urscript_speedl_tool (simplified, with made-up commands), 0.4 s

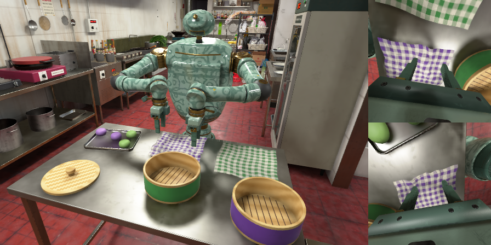R -108 468 958, 1 100 1, 28 -1 96, 60. L 58 470 841, 0 100 0, -29 0 -96, 60. Base. Camera 554, 1 42 91, 100 -1 0

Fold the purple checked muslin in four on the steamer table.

right: speedl(in_tool([-0.006, -0.085, -0.052, 0.01, -0.01, 0.03]), a=5)
right: rq_move(116)
left: speedl(in_tool([-0.014, -0.060, -0.047, 0.00, 0.01, -0.02]), a=5)
left: rq_move(116)
set_base([0.000, 0.000, 0.000])
